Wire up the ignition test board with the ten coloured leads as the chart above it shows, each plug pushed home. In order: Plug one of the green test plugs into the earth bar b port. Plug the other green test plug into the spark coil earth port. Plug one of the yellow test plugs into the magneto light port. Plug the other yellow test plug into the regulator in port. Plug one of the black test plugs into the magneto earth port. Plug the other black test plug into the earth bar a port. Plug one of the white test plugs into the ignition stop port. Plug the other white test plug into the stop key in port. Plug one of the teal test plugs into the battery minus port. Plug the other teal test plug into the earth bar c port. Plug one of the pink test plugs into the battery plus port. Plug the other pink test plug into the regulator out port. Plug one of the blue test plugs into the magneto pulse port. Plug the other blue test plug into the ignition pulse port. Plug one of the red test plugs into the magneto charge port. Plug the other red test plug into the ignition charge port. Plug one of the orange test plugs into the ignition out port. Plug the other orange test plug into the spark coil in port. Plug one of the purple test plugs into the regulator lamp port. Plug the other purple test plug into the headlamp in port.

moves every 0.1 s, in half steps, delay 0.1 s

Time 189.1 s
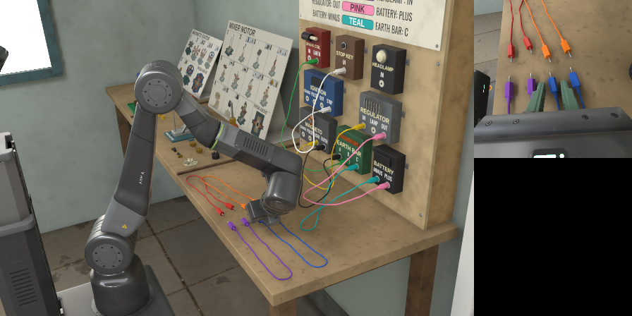C525 R507681544475570567594500535027e455573513

R498500501500500500500
hold
R498500501
hold
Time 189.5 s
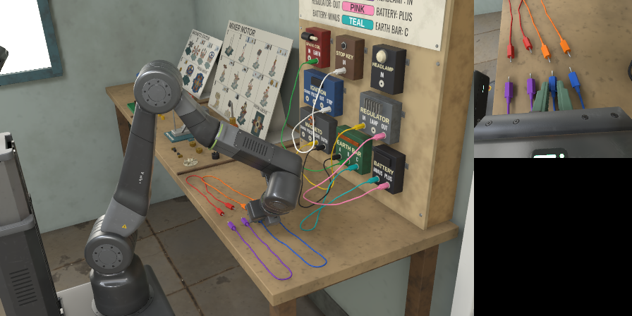C525 R507681543476571567594500534013e455573513

hold
R501474510500512500500
R506448523500526500500
R512436553499538498500
R519442586500548500500
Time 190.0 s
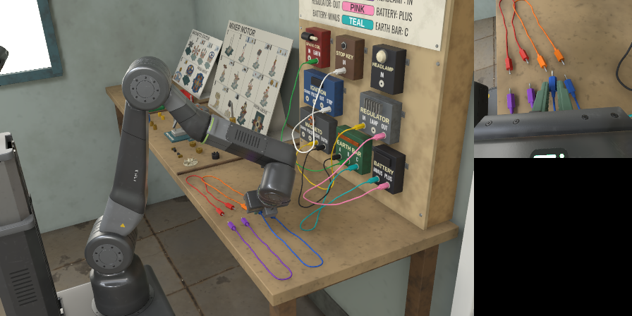C525 R508674547485571569598500521013e449571513

R522458608500550500500
R524474616500550500500
R524482620500550500500
R524484620500548500500
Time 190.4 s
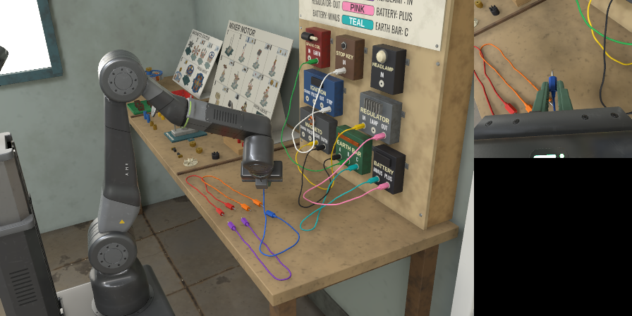C525 R514666571511571569599500484013e434567517

R525486618499548498500
R524488614499546498500
R520488600501540498500
R519490586501536498500
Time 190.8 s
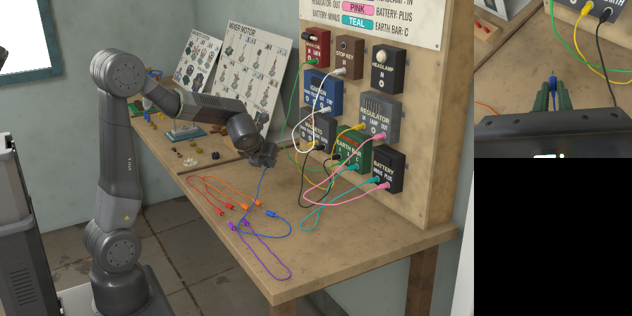C525 R519663596534572561587500451013e431567524

R516492576501532498500
R516490574501530498500
R519490572502530499500
R529492569502532499500
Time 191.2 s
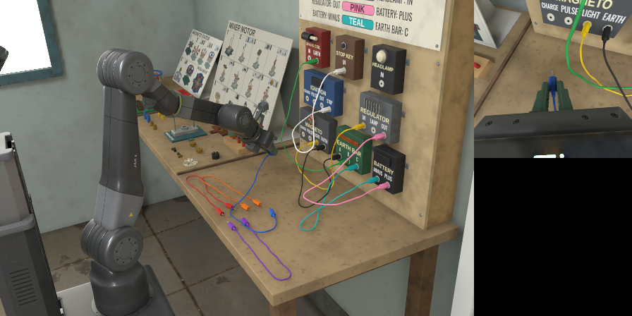C525 R523661613548571551573499432013e433569534

R538490566502536499500
R554490554502538499500
R570492531501536498500
R570494508501528498500
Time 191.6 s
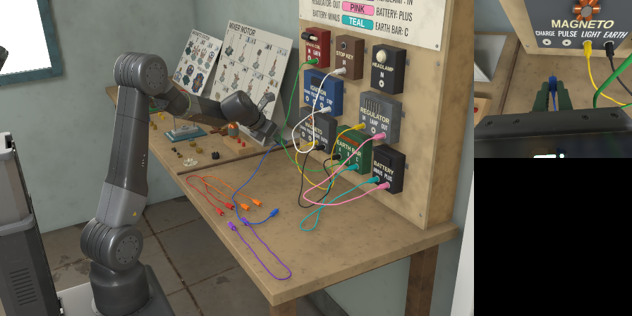C525 R533660626560571537552500415013e439574547

R556496493500518500500
R532496489500510500500
hold
R501496496
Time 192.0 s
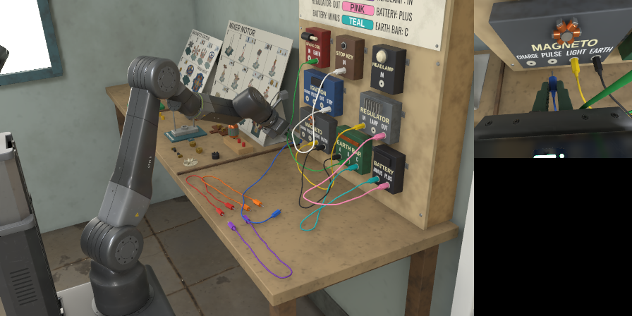C525 R543659626564571529542500409013e445579552

hold
hold
hold
hold
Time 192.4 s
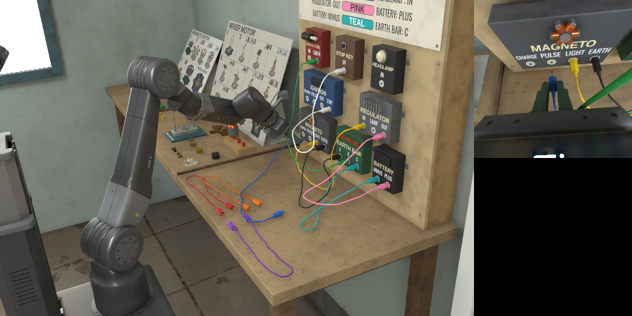C525 R543659626564571529542500409013e445579552

R499498496
hold
hold
R499498498
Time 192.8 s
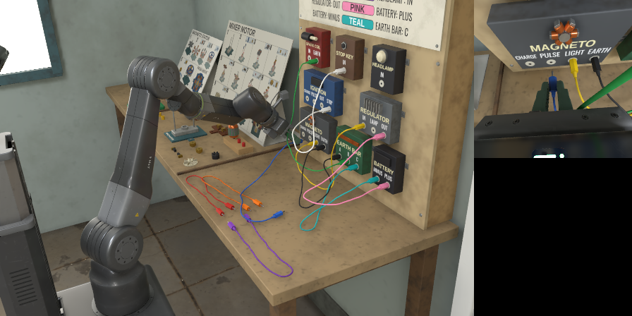C525 R543659625564571529542500409013e445578552

hold
hold
hold
hold
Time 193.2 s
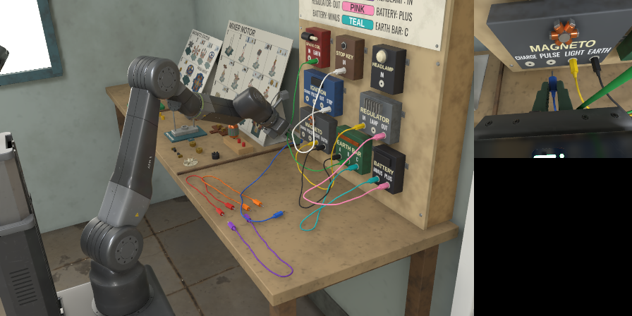C525 R543659626564571529542500409013e445579552

hold
R504498501
R507498502
R509498502500498500500
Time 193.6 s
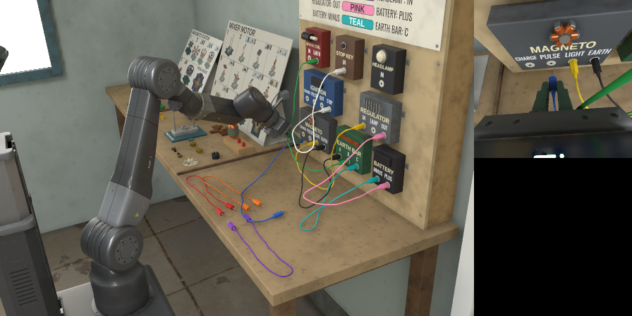C525 R544659626564571529542500409013e445579552

R509496502
R509496504
R509498504
R509500504
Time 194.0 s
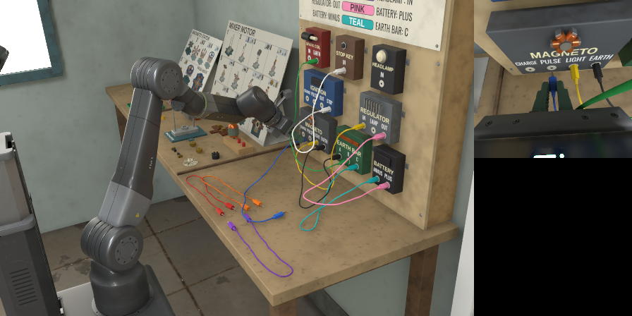C525 R546659627564571530542500409013e447580553

R509498504502500499500
R509496504
R509496502
R509498502
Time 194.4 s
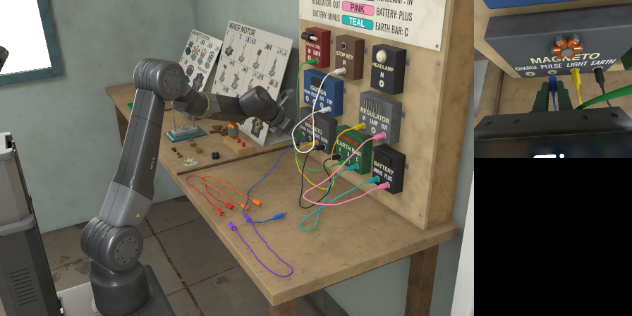C525 R548659628564571530542500409013e448581555

R511498503
R514498505
R514498505
R516500506
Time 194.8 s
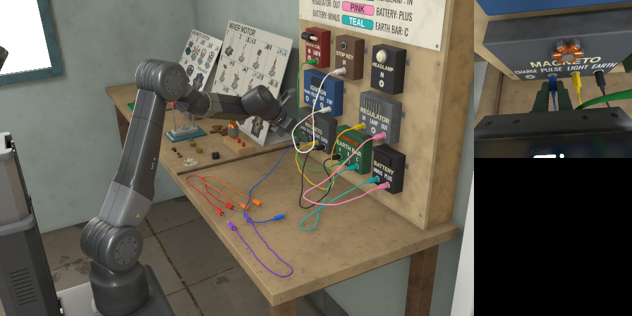C525 R550659629563571530542500409013e449582556

R520500507
R518500506
R521500509503500495500
R525500510
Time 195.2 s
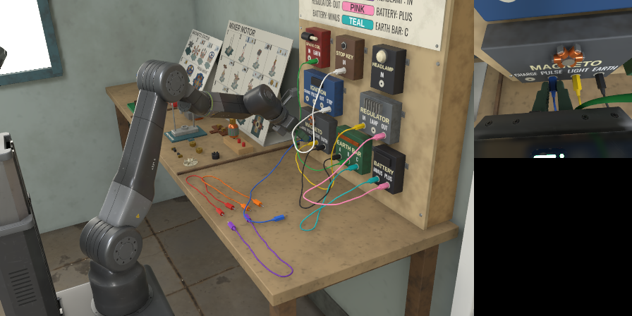C525 R551659629563572529542500409014e450583556

R528500511
hold
hold
R504504501500500500500
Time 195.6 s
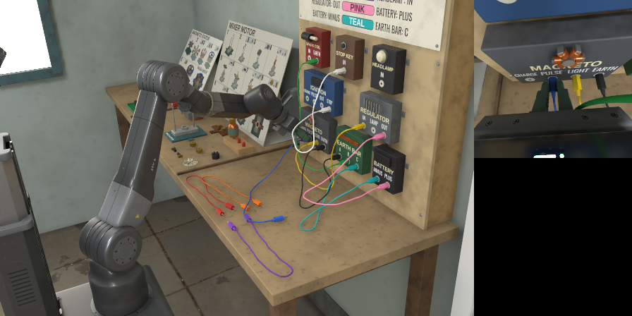C525 R551659629563572529542500409014e451583557

hold
hold
hold
hold
